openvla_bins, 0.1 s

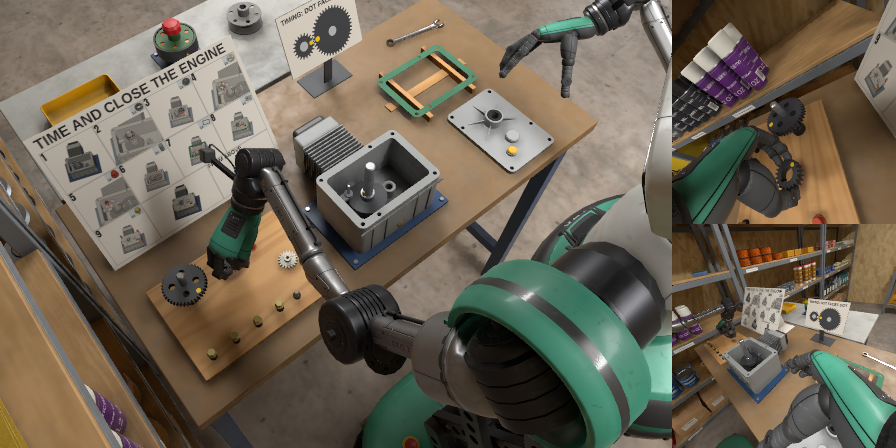R 372 -267 1079, -31 90 29, -90 -38 22, 96, tips 15 -12 123, 21 106 124, 4 106 125, -13 107 122, -28 104 102. L -197 65 1097, -1 50 87, 51 -74 44, 36, tips 15 -20 125, 24 -71 126, 6 -71 125, -10 -40 59, -21 -39 54. Base. Camera 1926, 0 -50 -87

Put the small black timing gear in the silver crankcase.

128 128 128 128 128 128 255 128 128 128 128 128 128 128 128 128 128 128 128 128 128 128 133 123 124 128 136 138 55 128 128 128 128 128 128 128 128 128 128 128 128 128 128 128 128 128 128
